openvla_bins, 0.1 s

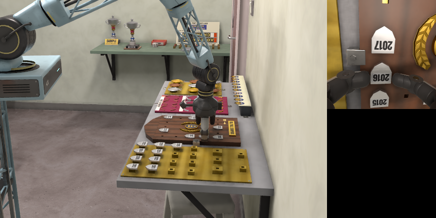R 170 109 1718, 2 91 41, 11 -41 91, 35, tips 0 -31 158, 30 117 163, 0 28 160, -30 117 163. Base. Camera 651, 0 -95 -30

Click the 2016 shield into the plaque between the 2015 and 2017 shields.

128 127 128 124 129 129 58 128 129 128 128 129 127 128 127 128 128 130 127 128 128 128
